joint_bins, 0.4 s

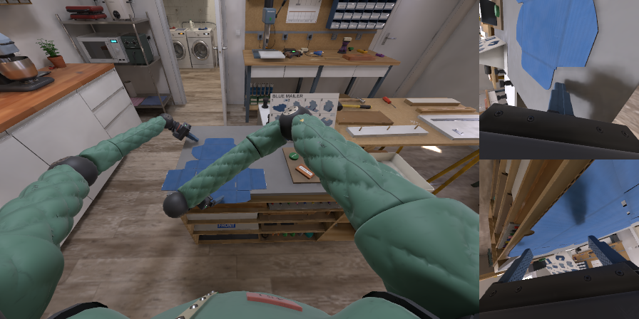R joints 83 0 -119 112 -134 116 -20, 574 116 796, 67 -47 -58, 64 76 11, 108. L joints 64 36 -72 57 119 -70 5, 973 255 784, -1 -74 -67, 0 67 -74, 0. Torso joints 668. Base. Camera 148 2 1429, 70 -2 -71, -3 -100 0

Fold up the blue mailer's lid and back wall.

129 126 126 127 130 127 132 251 127 127 129 126 129 127 127 0 129 128 128 128
